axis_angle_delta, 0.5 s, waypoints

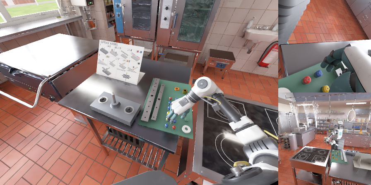R 345 -327 89, 1 1 -100, -5 100 1, 56, tips 15 11 124, 24 82 125, 6 82 125, -10 40 66, -22 39 60. Base. Head -17 44. Camera 71 -30 622, 69 -21 -69, -29 -96 0

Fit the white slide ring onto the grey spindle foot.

position: -4.1 -5.4 -2.8; rotation: -0.05 0.06 1.00 7.8; thumb: 0.0 0.0 0.0; index: 0.0 0.0 0.0; middle: 0.0 0.1 0.0; ring: 0.0 0.0 0.0; little: 0.0 0.0 0.0
base: 0.0 0.0 0.0
head: 0.1 0.0
